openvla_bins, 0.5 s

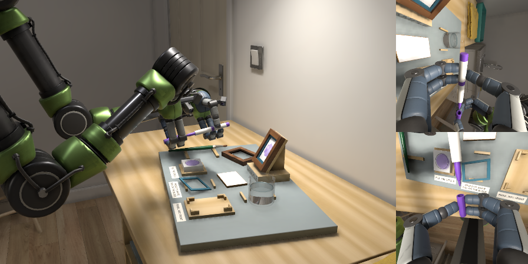R -67 27 958, 5 84 54, 41 48 -78, 7, tips 0 -13 129, 12 12 131, -12 12 131. L 55 -3 986, 41 64 -65, 3 -72 -69, 6, tips 0 12 128, 12 -11 129, -12 -10 130. Base. Camera 1310, -2 -95 -30

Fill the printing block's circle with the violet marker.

134 126 129 125 127 131 0 128 135 123 128 122 124 128 122 124 122 127 126 130 131 126 0 128 125 125 128 130 127 128 131 126 128 128 128
